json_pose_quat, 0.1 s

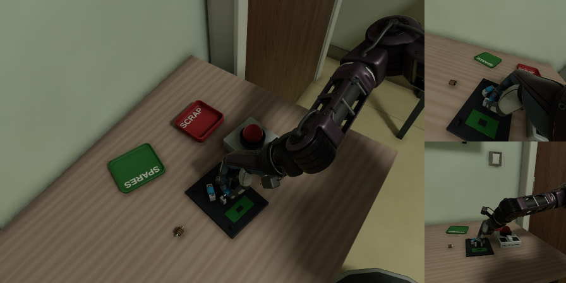R 524 -101 42, 22 41 -88, 88 -47 0, 3, tips 13 28 104, 13 48 105, 6 37 53, -9 36 47, -18 35 43. Base. Camera 430 203 664, 21 -54 -82, -95 -31 -4
{"arm": {"position": [0.524, -0.101, 0.042], "rotation": [0.122, -0.833, -0.498, -0.207], "gripper": 0.003, "thumb": [0.013, 0.028, 0.104], "index": [0.013, 0.048, 0.105], "middle": [0.006, 0.037, 0.053], "ring": [-0.009, 0.036, 0.047], "little": [-0.018, 0.035, 0.043]}, "base": [0.000, 0.000, 0.000]}

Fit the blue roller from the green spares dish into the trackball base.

{"arm": {"position": [0.525, -0.101, 0.033], "gripper": 0.001, "thumb": [0.014, 0.043, 0.099], "index": [0.016, 0.035, 0.099]}}
